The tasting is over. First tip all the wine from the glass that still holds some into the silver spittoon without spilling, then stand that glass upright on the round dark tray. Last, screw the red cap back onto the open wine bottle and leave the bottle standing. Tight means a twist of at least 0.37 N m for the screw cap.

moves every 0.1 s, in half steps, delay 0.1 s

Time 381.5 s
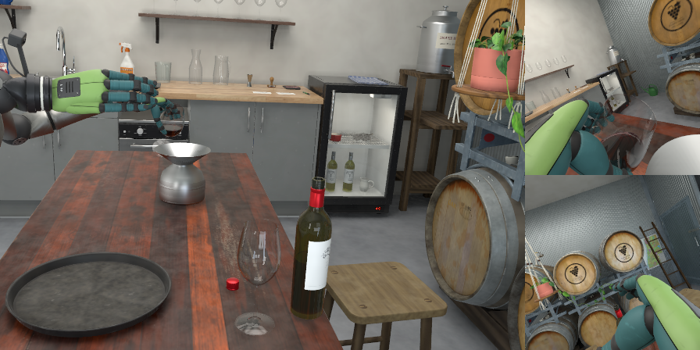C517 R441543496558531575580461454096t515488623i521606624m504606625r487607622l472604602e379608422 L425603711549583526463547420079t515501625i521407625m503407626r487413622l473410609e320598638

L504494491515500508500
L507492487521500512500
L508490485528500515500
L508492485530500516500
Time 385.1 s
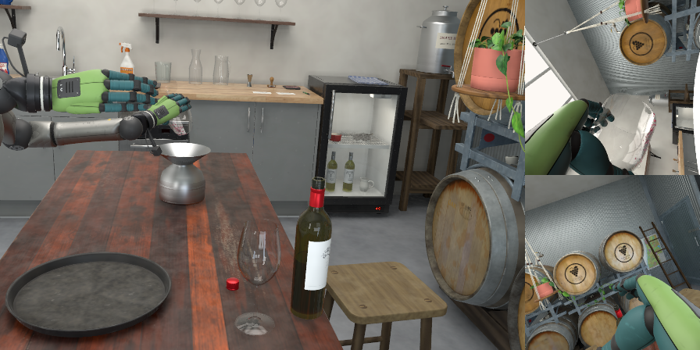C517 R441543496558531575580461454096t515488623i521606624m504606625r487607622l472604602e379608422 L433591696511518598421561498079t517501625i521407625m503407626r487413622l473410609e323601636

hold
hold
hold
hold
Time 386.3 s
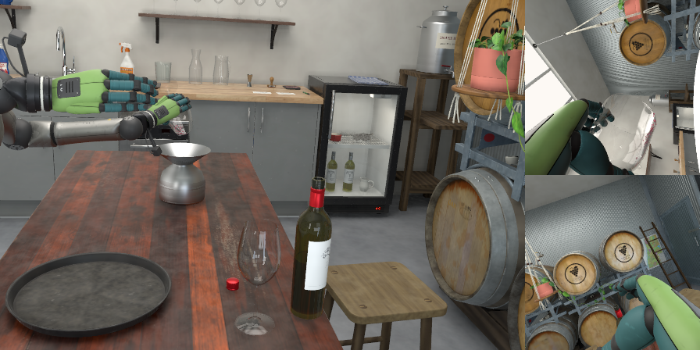C517 R441543496558531575580461454096t515488623i521606624m504606625r487607622l472604602e379608422 L433591696511518598421561498079t517501625i521407625m503407626r487413622l473410609e323601636

hold
hold
hold
hold
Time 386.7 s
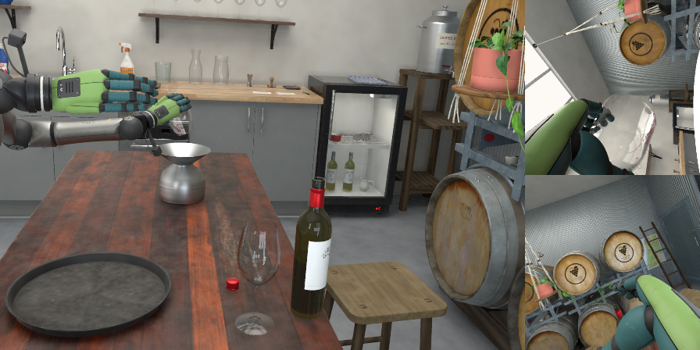C517 R441543496558531575580461454096t515488623i521606624m504606625r487607622l472604602e379608422 L433591696511518598421561498079t517501625i521407625m503407626r487413622l473410609e323601636

hold
hold
hold
hold
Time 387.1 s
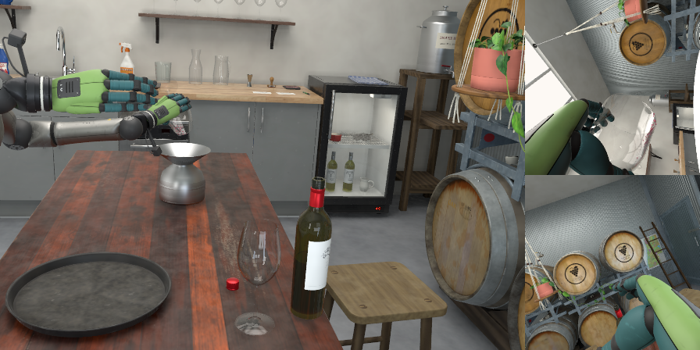C517 R441543496558531575580461454096t515488623i521606624m504606625r487607622l472604602e379608422 L433591696511518598421561498079t517501625i521407625m503407626r487413622l473410609e323601636

hold
hold
hold
hold
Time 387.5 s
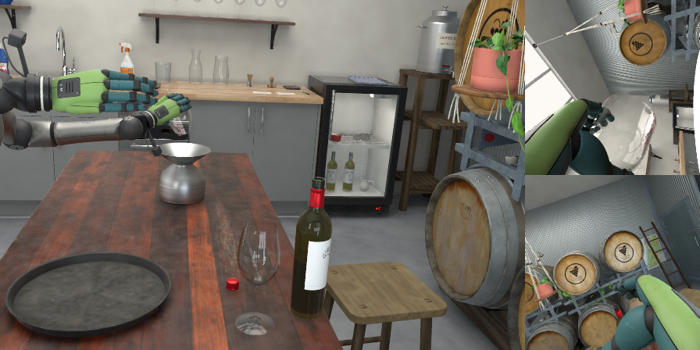C517 R441543496558531575580461454096t515488623i521606624m504606625r487607622l472604602e379608422 L433591696511518598421561498079t517501625i521407625m503407626r487413622l473410609e323601636

hold
hold
hold
hold
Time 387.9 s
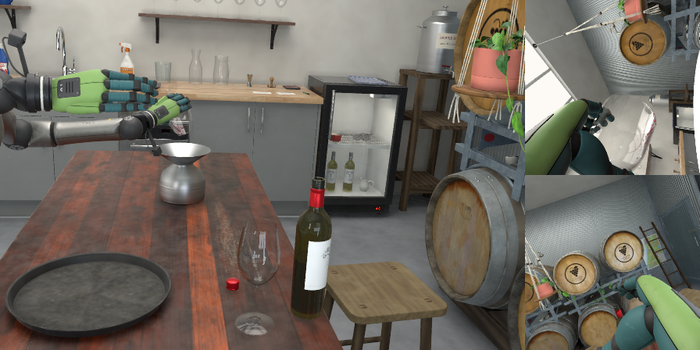C517 R441543496558531575580461454096t515488623i521606624m504606625r487607622l472604602e379608422 L433591696511518598421561498079t517501625i521407625m503407626r487413622l473410609e323601636

hold
hold
L498498501496500497500
L499498503491500496500
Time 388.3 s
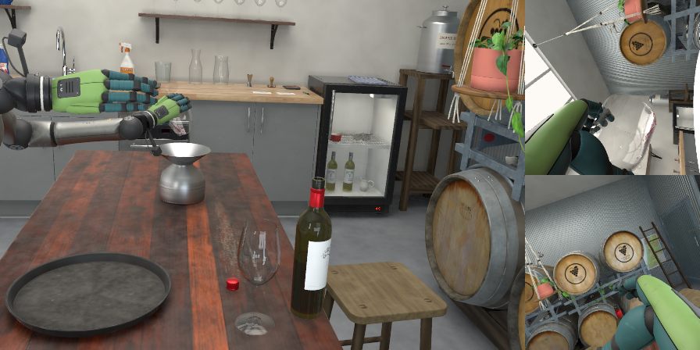C517 R441543496558531575580461454096t515488623i521606624m504606625r487607622l472604602e379608422 L433591696511518598421561498079t517501625i521407625m503407626r487413622l473410609e323601636

L500500504485500492500
L499500507480500488500
L497500508475500486500e503498501
L497500508468500485500
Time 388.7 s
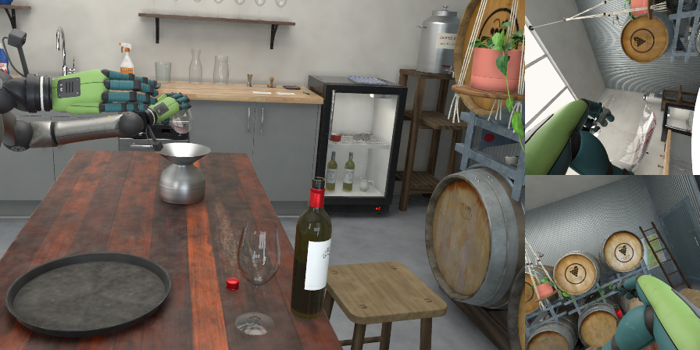C517 R441543496558531575580461454096t515488623i521606624m504606625r487607622l472604602e379608422 L433591697513530595426566489079t517501625i521407625m503407626r487413622l473410609e324602635

L500498500466502486500
L503496487467504488500
L507492465468506489500
L512486445470508493500e502490508
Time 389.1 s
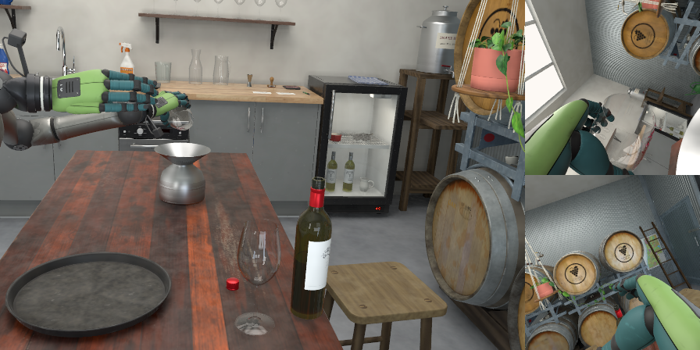C517 R441543496558531575580461454096t515488623i521606624m504606625r487607622l472604602e379608422 L433592696519552584433569473079t517501625i521407625m503407626r487413622l473410609e324601636

L518484424470512499500e505484511
L521482409472514503500e512484510
L524480396473516505500e521484510
L526478391474518506500e529484508
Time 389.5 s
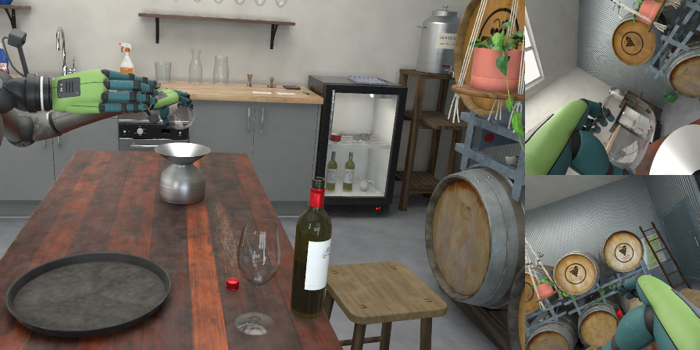C517 R441543496558531575580461454096t515488623i521606624m504606625r487607622l472604602e379608422 L438589677526569568431562464079t517501625i521407625m503407626r487413622l473410609e326599637

L526478391474518506500e537486506
L525480394473516505500e542488504
L523484394471516505500e545490500
L520490398471518505500
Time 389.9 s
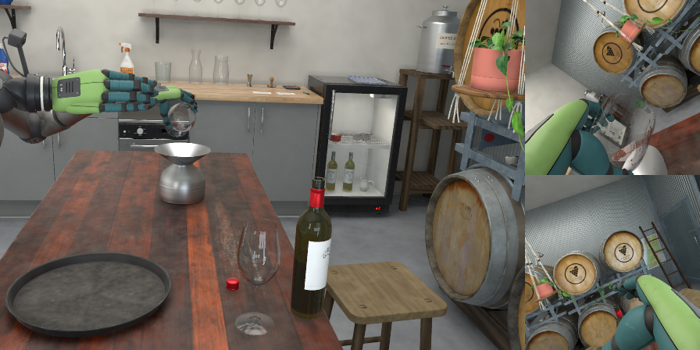C517 R441543496558531575580461454096t515488623i521606624m504606625r487607622l472604602e379608422 L443585652531582549423552461079t517501625i521407625m503407626r487413622l473410609e334596638

L520496401470520506500
L515504405468520507500
L512510409467520505500
L510516412465522506500
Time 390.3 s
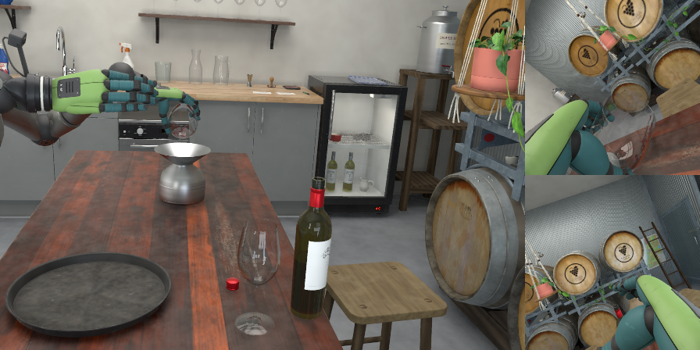C517 R441543496558531575580461454096t515488623i521606624m504606625r487607622l472604602e379608422 L447586629531592523416538462079t517501625i521407625m503407626r487413622l473410609e343596636

L509520415465522506500
L510520417467520505500
L506520414467522505500
L503522413465522506500
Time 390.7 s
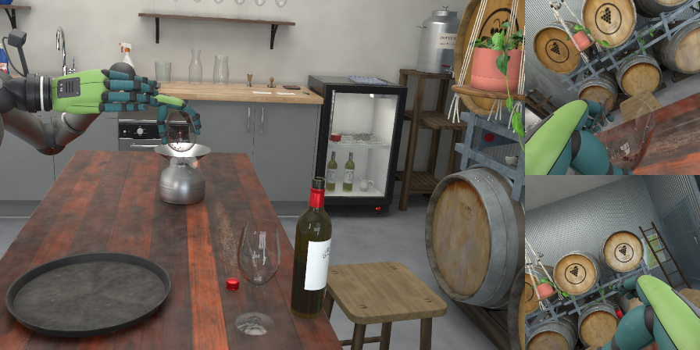C517 R441543496558531575580461454096t515488623i521606624m504606625r487607622l472604602e379608422 L449590609529596494409525468079t517501625i521407625m503407626r487413622l473410609e349602630

L499524409465522506500
L495524406465522506500
L491524406465520506500
L488526401465520506500
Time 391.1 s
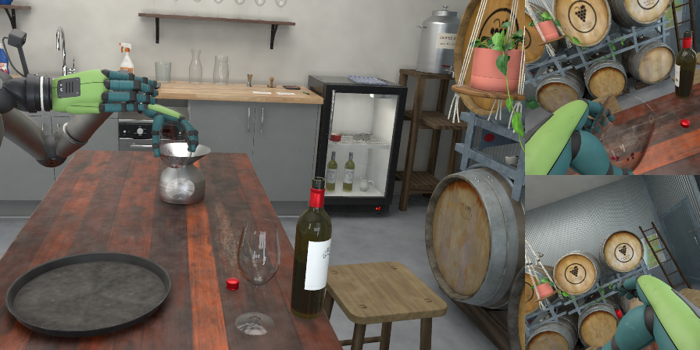C517 R441543496558531575580461454096t515488623i521606624m504606625r487607622l472604602e379608422 L448595587520591464403513479079t516501625i521407625m503407626r487413622l473410609e353609623

L486528400467520505500
L483528399467522505500
L479526401470520506500
L474524399471516505500
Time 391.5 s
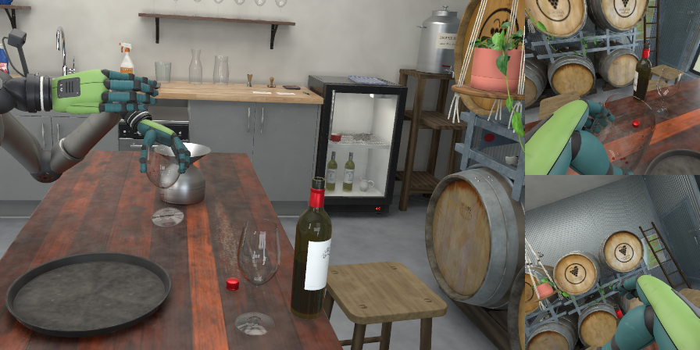C517 R441543496558531575580461454096t515488623i521606624m504606625r487607622l472604602e379608422 L444601564509580440400505492079t516501625i521407625m503407626r487413622l473410609e353617613

L467522398478514505500
L463520400481512503500
L457520401484508504500
L453518403487506502500
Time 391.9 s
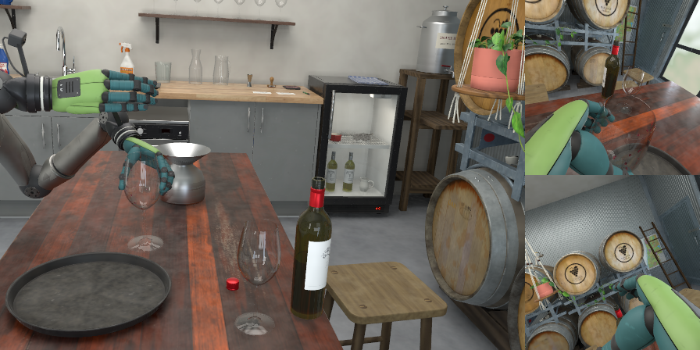C517 R441543496558531575580461454096t515488623i521606624m504606625r487607622l472604602e379608422 L436606540500568427400501502079t516501625i521407625m503407626r487413622l473410609e350625602

L455522406490506503500
L458528412492506502500t502472499e468530445
L464536424494504501500
L469540437496502500500
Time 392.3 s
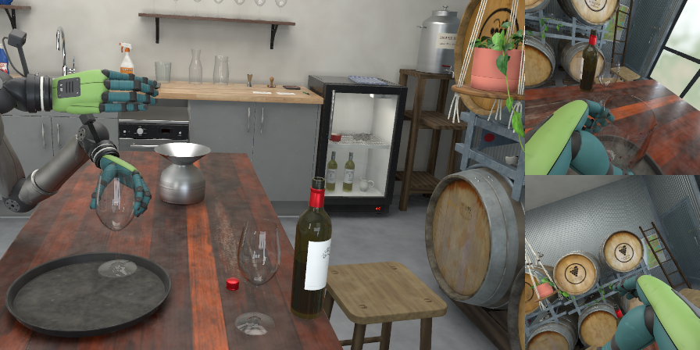C517 R441543496558531575580461454096t515488623i521606624m504606625r487607622l472604602e379608422 L426611519496563422400500506079t516501625i521407625m503407626r487413622l473410609e343632591

L478542457498502501500
L485542470498502501500
L493534481
L496522491
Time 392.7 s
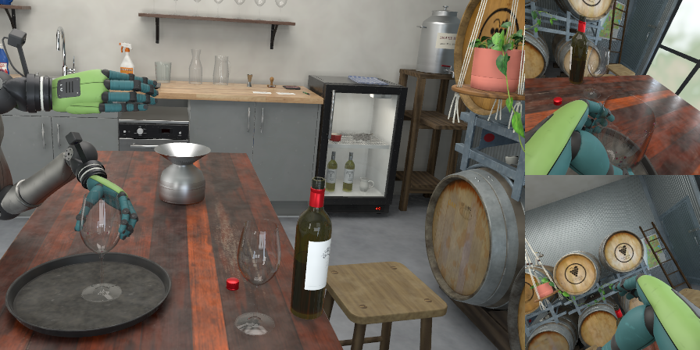C517 R441543496558531575580461454096t515488623i521606624m504606625r487607622l472604602e379608422 L421620510494562421400500507079t517501625i521407625m503407626r487413622l473410609e335636584

L498514496
L500508500
hold
hold
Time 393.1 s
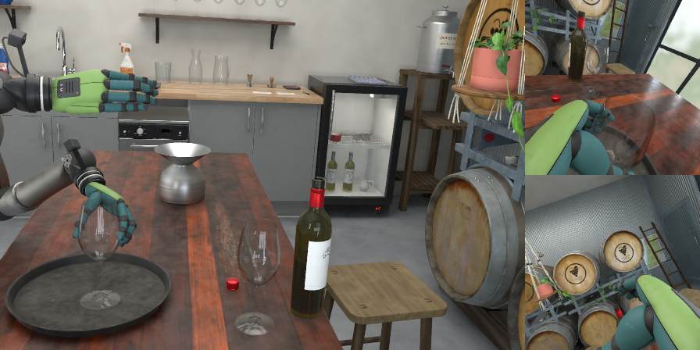C517 R441543496558531575580461454096t515488623i521606624m504606625r487607622l472604602e379608422 L421623509494561421400500507079t517500625i521407625m503407626r487413622l473410609e333636584

hold
hold
hold
hold
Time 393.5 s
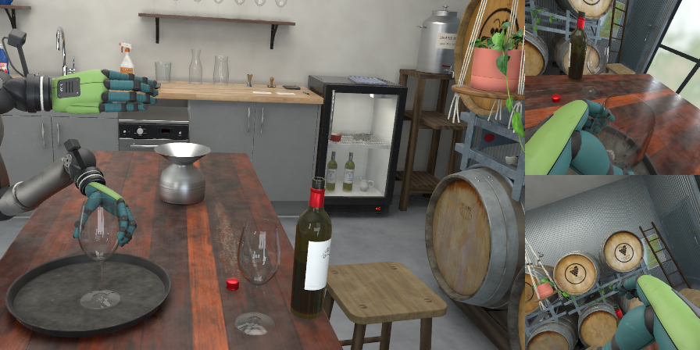C517 R441543496558531575580461454096t515488623i521606624m504606625r487607622l472604602e379608422 L421623509494562421400500507079t517500625i521407625m503407626r487413622l473410609e333636584

hold
hold
hold
hold
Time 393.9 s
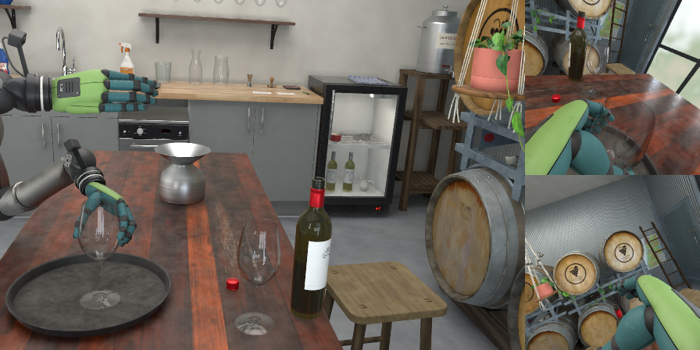C517 R441543496558531575580461454096t515488623i521606624m504606625r487607622l472604602e379608422 L421623510494562421400500507079t517500625i521407625m503407626r487413622l473410609e333636584

hold
hold
hold
Lt499473500r501502500
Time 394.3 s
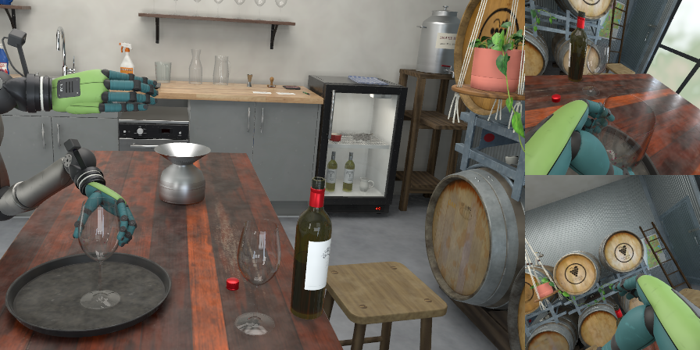C517 R441543496558531575580461454096t515488623i521606624m504606625r487607622l472604602e379608422 L421623510494562421400500507079t517500625i521407625m503407626r487413622l473410609e333636584

hold
hold
hold
hold
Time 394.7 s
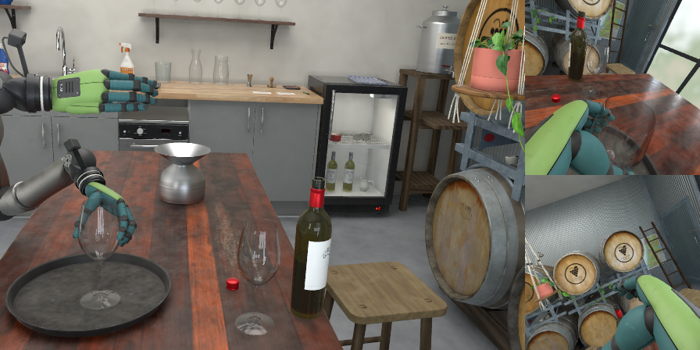C517 R441543496558531575580461454096t515488623i521606624m504606625r487607622l472604602e379608422 L421623510494562421400500507079t517501625i521407625m503407626r488413622l473410609e333636584

hold
hold
hold
hold
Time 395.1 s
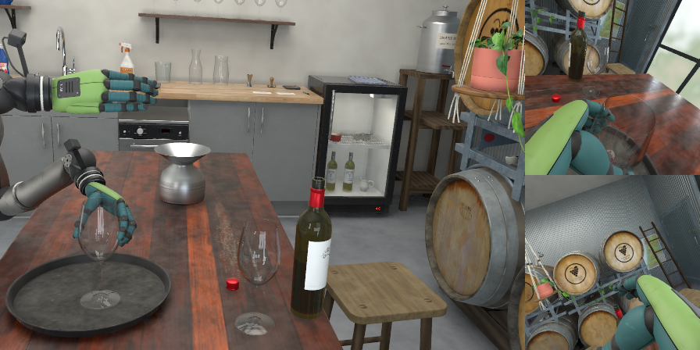C517 R441543496558531575580461454096t515488623i521606624m504606625r487607622l472604602e379608422 L421623510494562421400500507079t517501625i521407625m503407626r488413622l473410609e333636584

hold
hold
hold
hold
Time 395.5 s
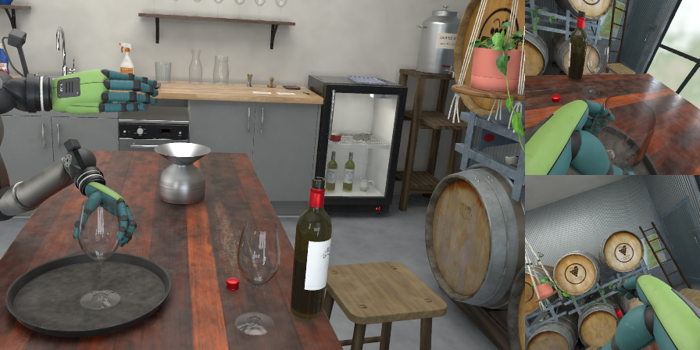C517 R441543496558531575580461454096t515488623i521606624m504606625r487607622l472604602e379608422 L421623510494562421400500507079t517501625i521407625m503407626r488413622l473410609e333636584

hold
hold
hold
hold
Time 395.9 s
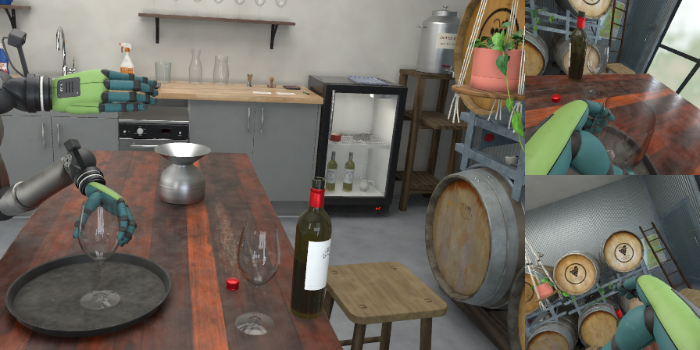C517 R441543496558531575580461454096t515488623i521606624m504606625r487607622l472604602e379608422 L421623510494562421400500507079t517501625i521407625m503407626r488413622l473410609e333636584

hold
hold
hold
hold
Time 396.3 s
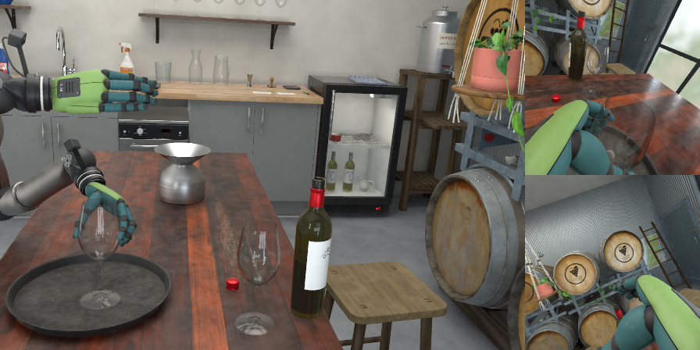C517 R441543496558531575580461454096t515488623i521606624m504606625r487607622l472604602e379608422 L421623510494562421400500507079t517501625i521407625m503407626r488413622l473410609e333636584

hold
hold
hold
hold
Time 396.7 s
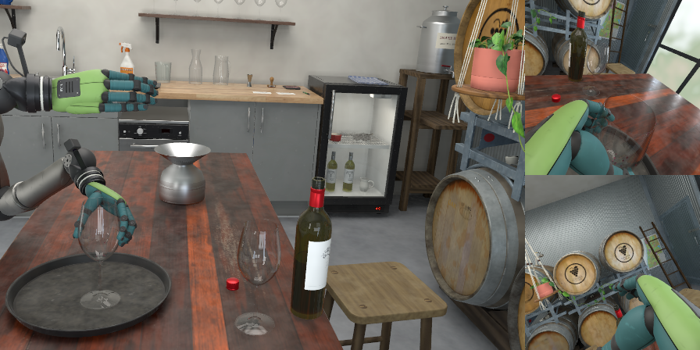C517 R441543496558531575580461454096t515488623i521606624m504606625r487607622l472604602e379608422 L421623510494562421400500507079t517501625i521407625m503407626r488413622l473410609e333636584

hold
hold
hold
hold
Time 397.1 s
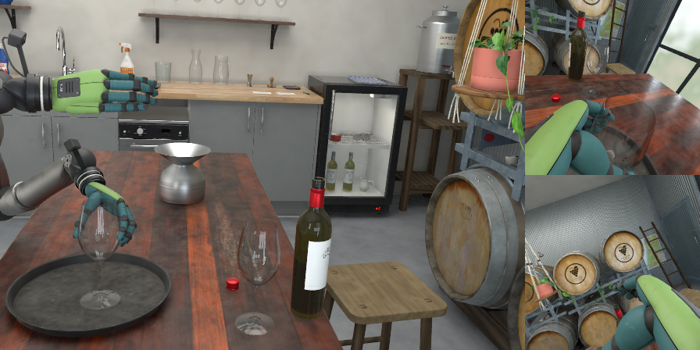C517 R441543496558531575580461454096t515488623i521606624m504606625r487607622l472604602e379608422 L421623510494562421400500507079t517501625i521407625m503407626r488413622l473410609e333636584

hold
hold
hold
hold
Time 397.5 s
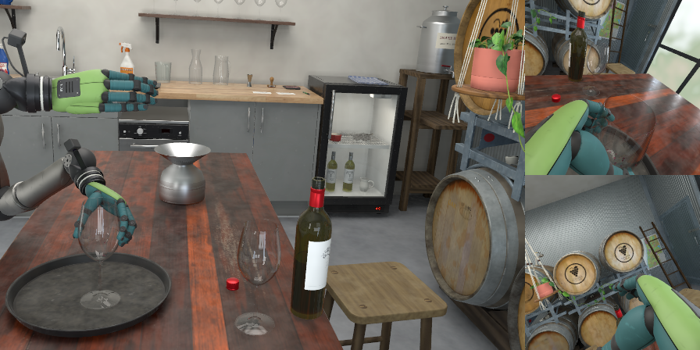C517 R441543496558531575580461454096t515488623i521606624m504606625r487607622l472604602e379608422 L421623510494562421400500507079t517501625i521407625m503407626r488413622l473410609e333636584

hold
hold
hold
hold
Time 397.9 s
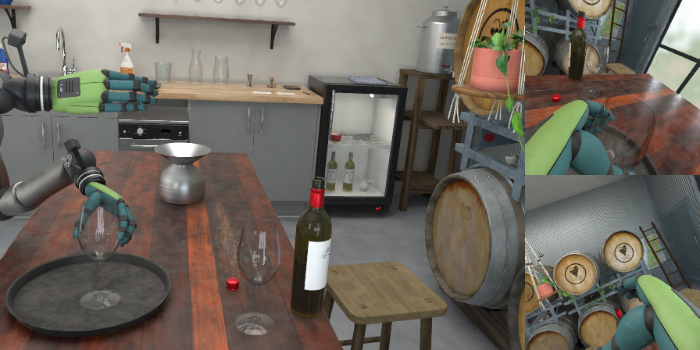C517 R441543496558531575580461454096t515488623i521606624m504606625r487607622l472604602e379608422 L421623510494562421400500507079t517501625i521407625m503407626r488413622l473410609e333636584

hold
hold
hold
hold
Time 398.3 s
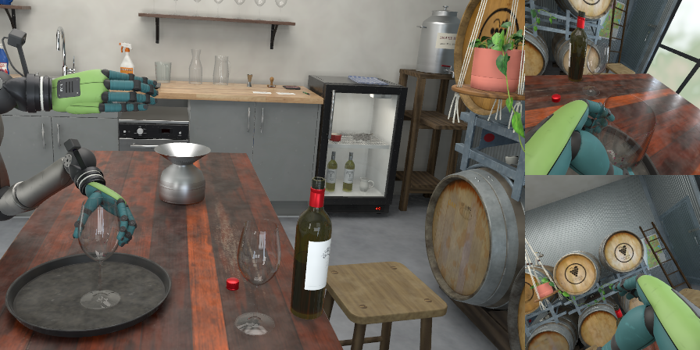C517 R441543496558531575580461454096t515488623i521606624m504606625r487607622l472604602e379608422 L421623510494562421400500507079t517501625i521407625m503407626r488413622l473410609e333636584

hold
L500502500t500485501i499509501m501505500r500501500
Lt500499500i500501500m500501500r500501500
Lt500501500i500499500m500499500r500499500l500499500
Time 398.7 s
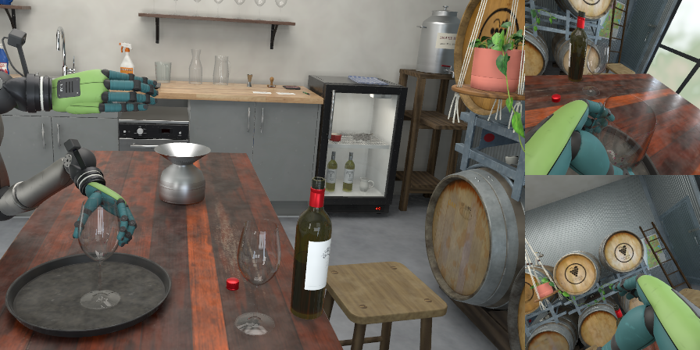C517 R441543496558531575580461454096t515488623i521606624m504606625r487607622l472604602e379608422 L421623509494562421400500507080t517501625i521406625m504406626r487413622l473410609e333636584

Lt500501500i500498500m500498500r500498500
L500500500t500501500i500498500m500497500r500497500l500498499
Lt499502500i500498500m500497500r500497500l500497499
Lt499507499i499493500m500492500r500489500l500493497
